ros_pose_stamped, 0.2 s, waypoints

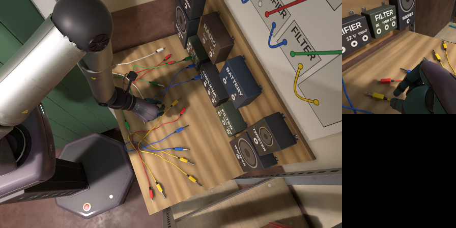R 510 48 78, 60 24 -76, 38 -93 0, 0, tips 15 38 125, 16 56 126, 6 43 74, -10 40 67, -22 39 60. Base. Camera 404 -234 892, 15 27 -95, 92 -38 4
pose: {position: {x: 0.5100, y: 0.0477, z: 0.0776}, orientation: {x: -0.922, y: -0.182, z: -0.337, w: 0.066}}
gripper: {position: 0.0000}
thumb: {thumb_x: 0.0152, thumb_y: 0.0375, thumb_z: 0.1247}
index: {index_x: 0.0160, index_y: 0.0559, index_z: 0.1257}
middle: {middle_x: 0.0063, middle_y: 0.0433, middle_z: 0.0738}
ring: {ring_x: -0.0099, ring_y: 0.0401, ring_z: 0.0665}
little: {little_x: -0.0216, little_y: 0.0392, little_z: 0.0599}
base: {forward: 0.0000, left: 0.0000, turn_left: 0.000}

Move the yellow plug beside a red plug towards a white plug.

pose: {position: {x: 0.5145, y: 0.0472, z: 0.0773}, orientation: {x: -0.922, y: -0.181, z: -0.336, w: 0.065}}
gripper: {position: 0.0005}
thumb: {thumb_x: 0.0149, thumb_y: 0.0375, thumb_z: 0.1247}
index: {index_x: 0.0156, index_y: 0.0560, index_z: 0.1257}
middle: {middle_x: 0.0063, middle_y: 0.0433, middle_z: 0.0737}
ring: {ring_x: -0.0107, ring_y: 0.0402, ring_z: 0.0660}
little: {little_x: -0.0212, little_y: 0.0385, little_z: 0.0594}
base: {forward: 0.0002, left: 0.0000, turn_left: 0.000}
